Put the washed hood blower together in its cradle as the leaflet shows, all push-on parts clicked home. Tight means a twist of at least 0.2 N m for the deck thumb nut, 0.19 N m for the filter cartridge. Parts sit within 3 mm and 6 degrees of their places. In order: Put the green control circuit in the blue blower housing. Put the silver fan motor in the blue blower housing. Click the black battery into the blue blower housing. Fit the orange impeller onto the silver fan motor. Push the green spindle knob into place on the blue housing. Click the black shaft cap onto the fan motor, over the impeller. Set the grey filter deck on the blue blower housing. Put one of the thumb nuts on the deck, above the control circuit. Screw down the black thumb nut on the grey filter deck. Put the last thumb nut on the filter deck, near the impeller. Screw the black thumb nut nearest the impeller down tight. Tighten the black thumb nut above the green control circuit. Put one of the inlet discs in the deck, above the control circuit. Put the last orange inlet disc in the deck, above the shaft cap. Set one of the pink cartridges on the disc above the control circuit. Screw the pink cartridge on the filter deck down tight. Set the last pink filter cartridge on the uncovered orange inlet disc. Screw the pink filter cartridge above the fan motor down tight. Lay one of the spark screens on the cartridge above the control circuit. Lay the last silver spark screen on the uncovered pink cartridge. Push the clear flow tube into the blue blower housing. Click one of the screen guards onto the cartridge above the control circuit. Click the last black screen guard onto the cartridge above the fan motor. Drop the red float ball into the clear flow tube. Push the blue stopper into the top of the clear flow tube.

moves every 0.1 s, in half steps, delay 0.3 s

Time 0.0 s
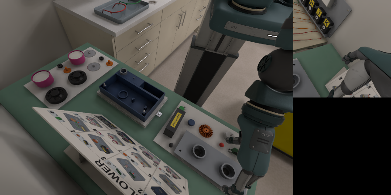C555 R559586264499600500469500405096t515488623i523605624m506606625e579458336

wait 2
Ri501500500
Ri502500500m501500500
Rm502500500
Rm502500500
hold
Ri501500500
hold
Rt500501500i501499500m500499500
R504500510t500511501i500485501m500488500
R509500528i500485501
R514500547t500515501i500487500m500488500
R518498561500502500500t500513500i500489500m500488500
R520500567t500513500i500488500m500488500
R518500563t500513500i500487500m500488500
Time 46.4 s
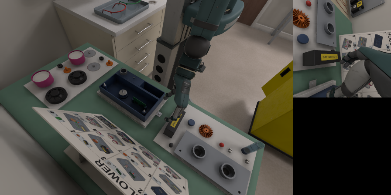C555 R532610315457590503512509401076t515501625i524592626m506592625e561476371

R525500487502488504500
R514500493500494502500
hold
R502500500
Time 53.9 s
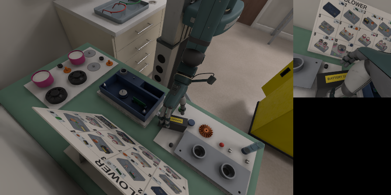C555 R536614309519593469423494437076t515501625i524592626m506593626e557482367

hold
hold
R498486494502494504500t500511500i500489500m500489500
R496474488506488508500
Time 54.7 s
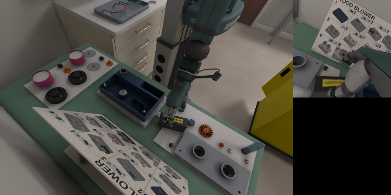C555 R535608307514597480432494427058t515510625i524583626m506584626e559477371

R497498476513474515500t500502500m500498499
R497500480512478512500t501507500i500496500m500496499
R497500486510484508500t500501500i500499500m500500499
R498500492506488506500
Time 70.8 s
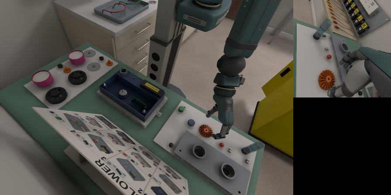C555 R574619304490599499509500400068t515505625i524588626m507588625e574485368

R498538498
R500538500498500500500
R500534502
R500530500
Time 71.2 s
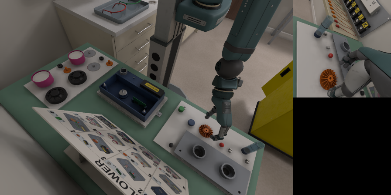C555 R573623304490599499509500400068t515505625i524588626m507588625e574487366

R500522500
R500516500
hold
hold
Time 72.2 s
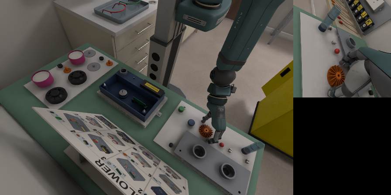C555 R573631304490599498509499400067t515506625i524587626m507588625e574495361

Rt500504500i500495500m500495500
Rt500504500i500495500m500495500
Rt500499500i500495500m500501500
Rt500501500i499499500m500499500
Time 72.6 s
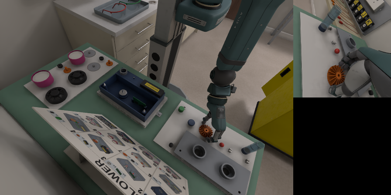C555 R573631304490599498509499400054t515512625i524581626m507581625e574495361

Rt500506499i499498499m500498499
Rt501512499i499497499m500495499
Ri500496499
Rt501511499i500494500m500494499
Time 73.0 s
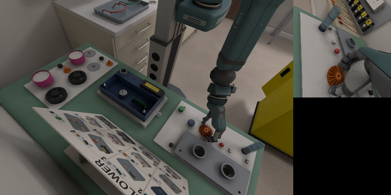C555 R573631304490599498509499400054t515511625i524579626m507580625e574495361

Rt500511499
hold
hold
R500484502
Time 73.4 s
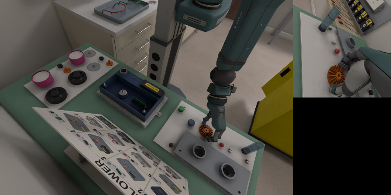C555 R573631304490599498509499400051t515513624i524579625m507579625e574495361

R498464502
R492442504500502500500
R484428507500504500500
R463426517502508500500
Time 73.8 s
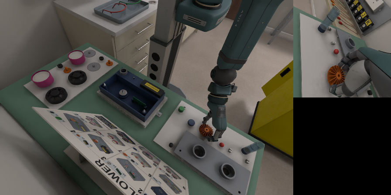C555 R573629304490599498509499400051t515513624i524579626m507579625e574494362

R439434528502514500500
R421454537500518500500
R410476541500520500500
R404492542500522500500
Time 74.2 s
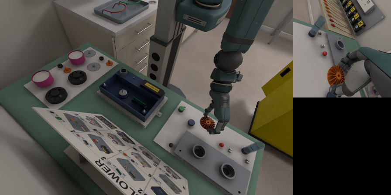C555 R566612308490599499503499400051t515513624i524579626m507579625e570479373

R402498544502524500500
R400500544502524500500
R400500544500524500500
R400500546500524502500
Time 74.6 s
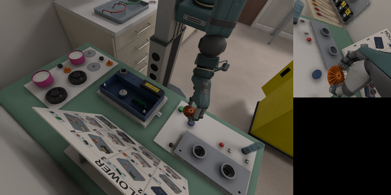C555 R547609317490599501486500401051t515513624i524579626m507579625e561475378

R400500546500524502500
R400500546500526500500
R398500546500526500500
R398500546500524502500
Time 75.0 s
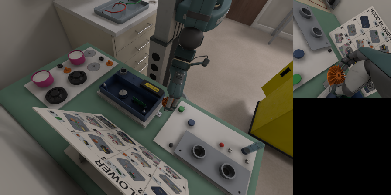C555 R529609325490599503471499404051t515513624i524579626m507579625e554475382

R400500548500524502500
R402500548500524500500
R402500546502522500500
R410504543502520502500
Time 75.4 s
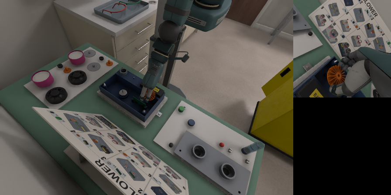C555 R506609336491599504451499413051t515513624i524579626m507579625e542475388

R421508537500518502500
R443522528500512502500
R465536519500508500500
R484536509
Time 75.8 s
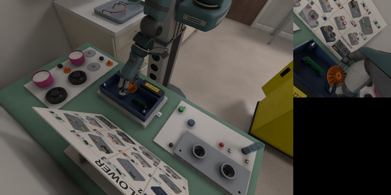C555 R489610344492599506440500420051t515513624i524579626m507579625e535477392

R494528506
R498514502
R500504500
hold
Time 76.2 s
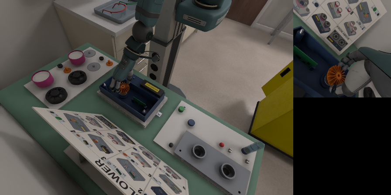C555 R482617347492599506435500424051t515513624i524579626m507579625e528483391

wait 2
R500504500
R498508500502498502500
R498510500
R500510500500500500500
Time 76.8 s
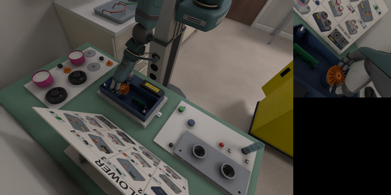C555 R482618347492599506435499424051t515513624i524579626m507579625e527484391

R502508500
R502508500
R500510500
R500510500t502511499m499494499
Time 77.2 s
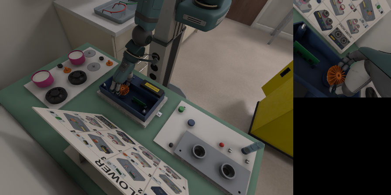C555 R482620347491599507436500423051t515513624i524579626m507579625e527485390

hold
hold
hold
Rt500506500i499497500m500497500
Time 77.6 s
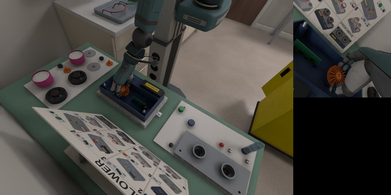C555 R482622347491599507436500423051t515513624i524579626m506579625e526487389

Rt500501500i500499500m500499500
Rt500498500i500502500m500502500
R500500500t500496500i500504500m500504500
Rt500493500i500509500m500508500
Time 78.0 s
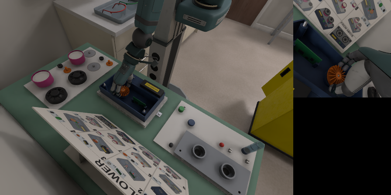C555 R482622347491599506436500423051t516512624i524579626m506579625e526487389

Rt499494500m500509500
Rt499497500i500505500m500510500
Ri500501500m501510500
Rm501510500
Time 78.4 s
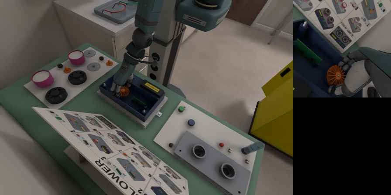C555 R482622347491599506436499423058t516509625i524583626m506581625e526487389

R500500498
R500496498
R500492498
R500490498
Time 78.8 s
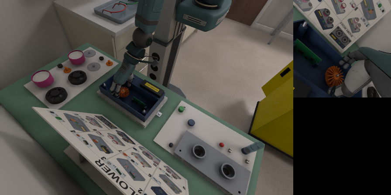C555 R482621347491599506436499423065t516507625i524588626m506587625e526487389

R500488500t500502500m500499500
R500490500t500507500i499498500m500495500
Rt500511500i499496500m500492500
Rt500510500m500493500
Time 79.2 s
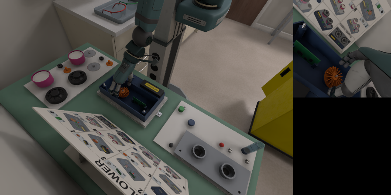C555 R482620347491599506436499423069t515506625i524588626m507592625e527485390

Rt500495500i500501500m499500500
Rm500502500
Rm500503500
R500496500t500507500i500494500m500492500
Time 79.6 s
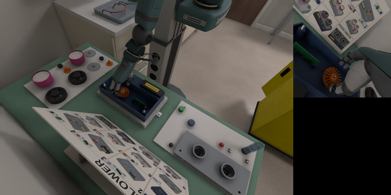C555 R482619347491599506436499423053t515516625i523584626m507584625e527485390

R500480500t500511500i500490500m500488500
R508466498t500511500i500490500m500488500
R530464493500496498500t500503500i500490500m500495500
R555468486500492498500t500503500m500496500
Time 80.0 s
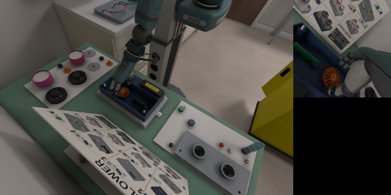C555 R482618347491599507436500423057t515511625i523584626m506583625e528483391

R579482481498490498500t500503500m500497500
R595494476496486496500t500500499m500499500
R601500474498484496500t500504499i500497499m500498499
R601502474498484496500t500502500i500500499m500499500
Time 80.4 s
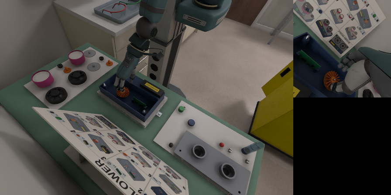C555 R488611345492599506438500421041t515518625i523573626m506575625e533478392

R603500472496484496500m500499500
R603500472498482494500
R605500472498482494500
R605500472498482494500
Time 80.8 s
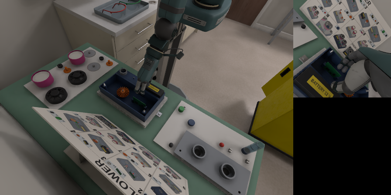C555 R512611340494600503449499414034t515522624i523571625m506572625e544474387

R605500472498480494500
R599504474498480496500
R585514477498484496500
R565524482498488496500
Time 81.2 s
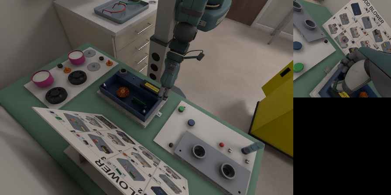C555 R531610335497600501459500409035t515522625i523572625m506572625e552473384

R538530487
R518530495500498498500
R508518498
R504506500
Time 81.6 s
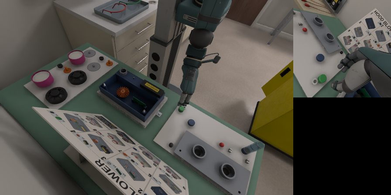C555 R548613330499600500471500404035t515522625i523572625m506572625e559475379

hold
hold
R500514500
R500528500
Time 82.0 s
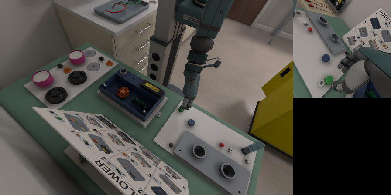C555 R550617330500600500472500404035t515522625i523572625m506572625e560479376

R500536498
R500538500
R500534502
R500528500
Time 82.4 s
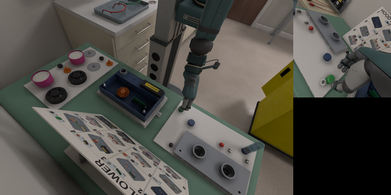C555 R550621330500600500472500404035t515522625i523572625m506572625e559483372

R500522500
R500514500
R500508500
R500502500
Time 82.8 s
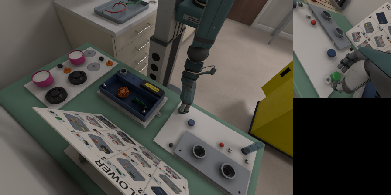C555 R550628330500600500472500404035t515522625i523572625m506572625e558488369

hold
hold
Rt500505499i500497500m500495500
hold
